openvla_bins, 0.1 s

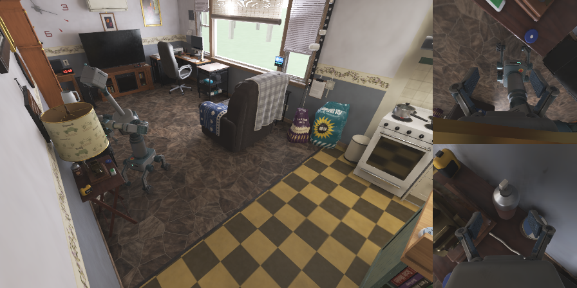R -1268 167 1840, -11 97 -23, -99 -8 11, 87. L -975 -4 1880, 0 81 59, -95 -19 26, 96. Base. Camera 1993, 0 -81 -59

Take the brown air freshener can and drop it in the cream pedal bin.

126 140 125 128 128 128 232 128 128 128 128 128 128 255 128 128 128
